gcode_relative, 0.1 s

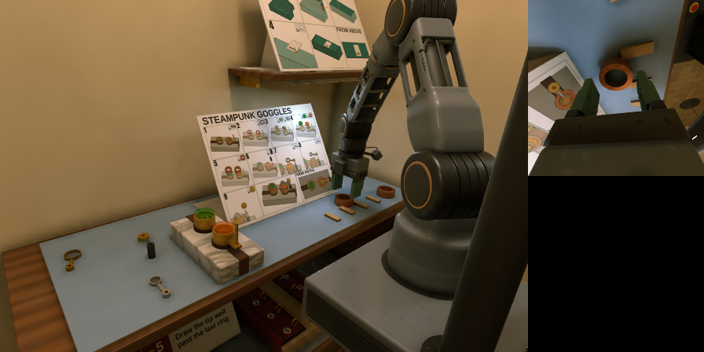R 404 -218 908, 0 0 -100, -100 5 0, 60. Base. Camera -129 553 1291, 71 -60 -36, -64 -77 3

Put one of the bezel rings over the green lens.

G91 G1 X0.0 Y0.0 Z-4.6
